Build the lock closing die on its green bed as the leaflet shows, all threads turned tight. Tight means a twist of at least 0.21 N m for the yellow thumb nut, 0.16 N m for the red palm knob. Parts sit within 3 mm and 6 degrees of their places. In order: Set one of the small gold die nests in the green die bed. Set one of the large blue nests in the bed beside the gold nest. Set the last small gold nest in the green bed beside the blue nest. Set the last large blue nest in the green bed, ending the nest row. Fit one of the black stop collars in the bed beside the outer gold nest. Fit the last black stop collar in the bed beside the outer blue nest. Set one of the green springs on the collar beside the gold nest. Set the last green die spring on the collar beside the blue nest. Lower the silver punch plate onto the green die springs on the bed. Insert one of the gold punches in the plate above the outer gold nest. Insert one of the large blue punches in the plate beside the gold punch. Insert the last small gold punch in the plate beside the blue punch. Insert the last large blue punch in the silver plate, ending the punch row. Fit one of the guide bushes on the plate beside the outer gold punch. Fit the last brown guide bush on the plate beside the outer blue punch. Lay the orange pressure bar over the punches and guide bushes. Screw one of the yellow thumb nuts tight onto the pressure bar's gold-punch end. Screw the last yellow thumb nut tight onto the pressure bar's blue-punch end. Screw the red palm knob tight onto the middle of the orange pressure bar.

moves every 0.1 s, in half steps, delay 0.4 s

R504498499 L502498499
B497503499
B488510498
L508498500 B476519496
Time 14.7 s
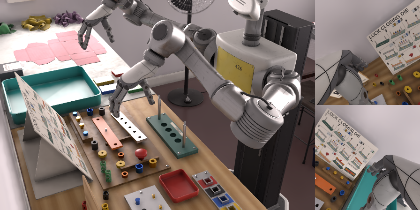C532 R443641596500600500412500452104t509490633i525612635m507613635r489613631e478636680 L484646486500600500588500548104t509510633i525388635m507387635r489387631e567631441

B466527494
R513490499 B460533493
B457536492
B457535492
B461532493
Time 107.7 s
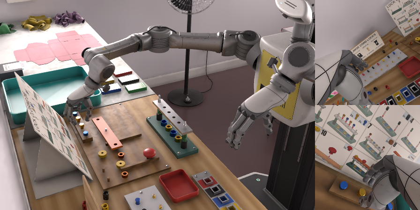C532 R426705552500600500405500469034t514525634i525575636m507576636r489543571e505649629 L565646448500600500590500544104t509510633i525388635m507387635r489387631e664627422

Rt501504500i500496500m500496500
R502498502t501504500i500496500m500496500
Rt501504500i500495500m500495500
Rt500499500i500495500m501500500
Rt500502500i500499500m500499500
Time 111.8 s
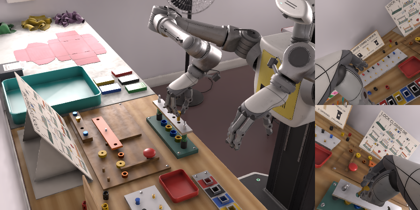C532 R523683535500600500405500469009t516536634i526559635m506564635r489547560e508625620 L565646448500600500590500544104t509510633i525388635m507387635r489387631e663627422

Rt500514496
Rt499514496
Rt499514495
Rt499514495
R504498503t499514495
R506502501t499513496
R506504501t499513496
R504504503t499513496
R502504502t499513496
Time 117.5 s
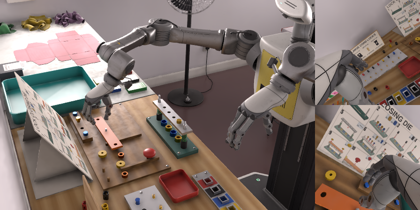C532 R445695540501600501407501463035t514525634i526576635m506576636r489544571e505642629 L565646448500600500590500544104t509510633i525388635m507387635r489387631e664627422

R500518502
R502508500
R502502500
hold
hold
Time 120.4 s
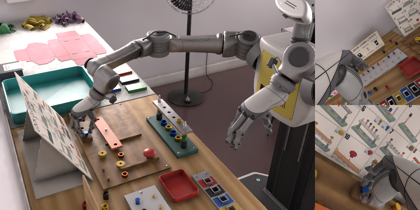C532 R432711540500600500407500462014t515532635i526561636m506564635r489544571e504652623 L565646448500600500590500544104t509510633i525388635m507387635r489387631e664627422

R502494502t500509498r500500497
R502478502t500509498r500500497
R504456501t500509498r500501497
R520438502t500509497r500501497
R540430504t500509497m500495498r500501497
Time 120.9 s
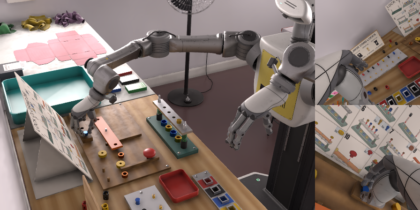C532 R432711541500600500407500462011t516535634i526561635m507563635r489544567e504652623 L565646448500600500590500544104t509510633i525388635m507387635r489387631e664627422

R568444505t500510497
R595464506t500511497i499494498m500494498r500501498
R607476506t501513497m499493497
R609478507t501513496i498493498r500502499
R609478507t501513496i498494498
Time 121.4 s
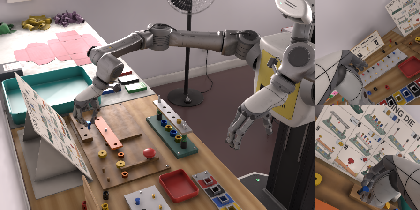C532 R436699541500600500407500462011t516535634i526561635m507563635r489545562e505645626 L565646448500600500590500544104t509510633i525388635m507387635r489387631e664627422

R607478506t500513496m500493497
R609478507t500513496
R609478507t500513496
R609478505t500513496e506470501
R607478506t500513496
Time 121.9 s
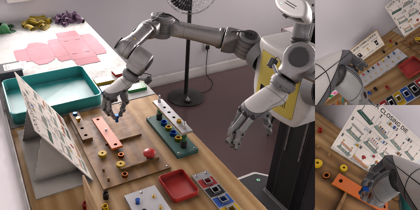C532 R467690542499600500407499462011t516535634i525561635m506563635r489547560e507637637 L565646448500600500590500544104t509510633i525388635m507387635r489387631e664627422

R607478506500502498500t500513497
R607478506t500513497
R599480505t500513496
R585484504t500513496
R560500504t500513496
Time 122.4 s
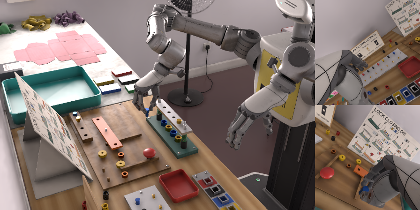C532 R496685543499600500407499463011t516535634i525561635m506563635r489547560e509629640 L565646448500600500590500544104t509510633i525388635m507387635r489387631e663627422

R534512503t500513496
R516516503t499511497i499495498m500494497
R507514503t499508498i499496499m500495498
R504508503500500498500t499508498
Rt499509497
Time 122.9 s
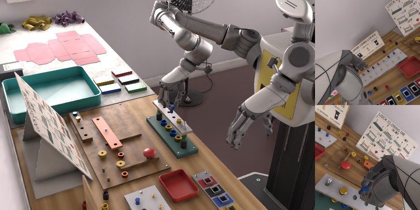C532 R517682544499600499407499463011t516535634i525561635m506563635r489547560e510624635 L565646448500600500590500544104t509510633i525388635m507387635r489387631e663627422

Rt499509497
Rt499509497
Rt499509498
R502500500t499509498
R502504500502500498500t499509498
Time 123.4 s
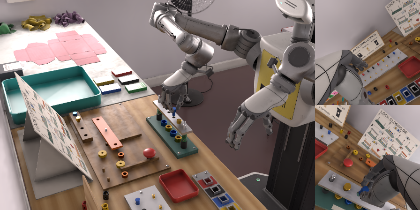C532 R518685544500600500407500463011t516535634i525561636m507563635r489547560e509625634 L565646448500600500590500544104t509510633i525388635m507387635r489387631e663627422

R502504500t498509497
R502504502t498509497
R502504502t498509497
R502506502t498509498
R502506502t498509498
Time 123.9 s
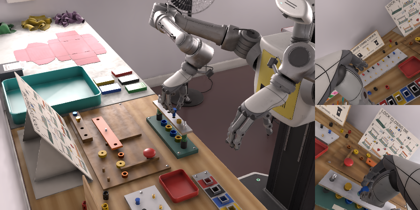C532 R519685544501600501407501463011t516535634i525561636m507563635r489547560e509625633 L565646448500600500590500544104t509510633i525388635m507387635r489387631e663627422

R502506502t498509498
Rt498509497
Rt498509497
Rt498509497i500496498
Rt498509498
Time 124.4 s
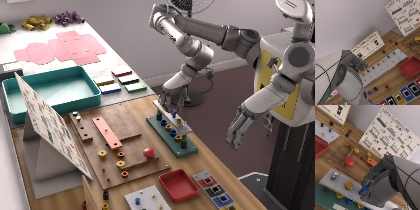C532 R519687543501600501407501463011t516534634i525561636m507563635r489547560e509626633 L565646448500600500590500544104t509510633i525388635m507387635r489387631e663627422

R502500502t498509498
R502504502t498509498
R502510502t498509497i499497499
R502514502t498509497
R500514502t498509497
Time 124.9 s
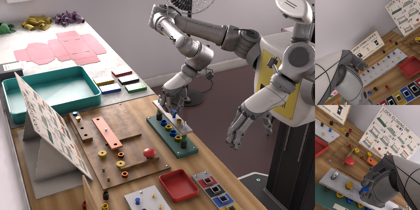C532 R519688543501600501407501463011t516534634i526561635m507563635r489547560e508627632 L565646448500600500590500544104t509510633i525388635m507387635r489387631e663627422

R502510502t498509498
R502508502t498509498m500494498
Rt498509498
Rt498509497
Rt498509497
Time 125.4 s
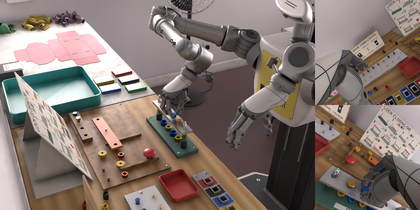C532 R519691544501600501407501463011t516535634i526561635m507563635r489547560e508628632 L565646448500600500590500544104t509510633i525388635m507387635r489387631e663627422

Rt498509497
Rt498507498i499497499m500495498
Rt499503499i500499499m500498499
R502496502t500499500i500501500m500501500
hold
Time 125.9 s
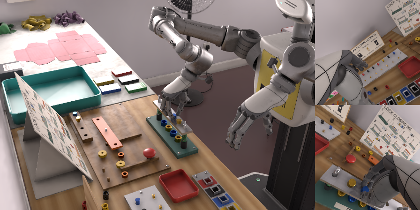C532 R519692544501600501407501463011t516534634i526561635m507563635r489547560e508629632 L565646448500600500590500544104t509510633i525388635m507387635r489387631e663627422

Ri500501500m500501500
Rt500499500i500501500m500501500
Rt500497500i500503500m500503500
Rt500499500i500501500m500501500
R500484502t499497500i500505500m500505500r500499502
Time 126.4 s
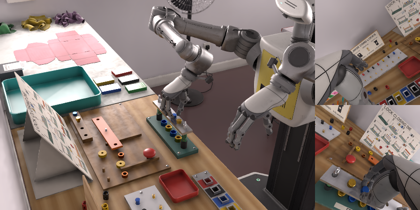C532 R519691544501600501407501463014t516533634i526562635m507564635r489547560e508629632 L565646448500600500590500544104t509510633i525388635m507387635r489387631e663627422

R495466503t499495500i500509500m500507500r500498506
R470468508500502500500t499494500i500510501m500508500r500497507
R434486516498504500500t499496500r500498507
R410504521498504500500t500499500i500504500r500499505
R400512523500504500500m500501500r500500504
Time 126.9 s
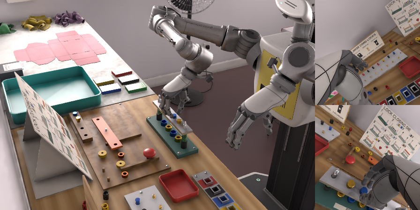C532 R518689544501600501407501463020t515530634i526566635m507568635r489546561e508628632 L565646448500600500590500544104t509510633i525388635m507387635r489387631e663627422

R400514523500504502500r500500502
R400512521498504502500
R402512524498504502500
R402512524500504502500
R400512523500504502500e499512506
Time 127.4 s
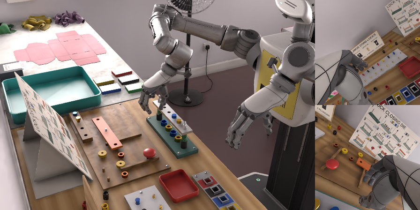C532 R497688548502600501406502466033t514526634i526575635m507575635r489544571e510629642 L565646448500600500590500544104t509510633i525388635m507387635r489387631e663627422

R400514521500504502500
R400514521499504504500
R400514521497504504500
R400512521498504502500
R402512522500504502500
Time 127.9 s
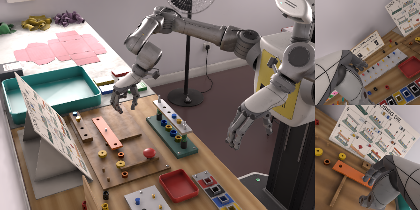C532 R470692554502600501405502470033t515526634i526575635m507575635r489544571e510634647 L565646448500600500590500544104t509510633i525388635m507387635r489387631e664626422

R402512520499504504500
R402514520499504504500
R411512517499504504500
R426512514498504502500
R449516511
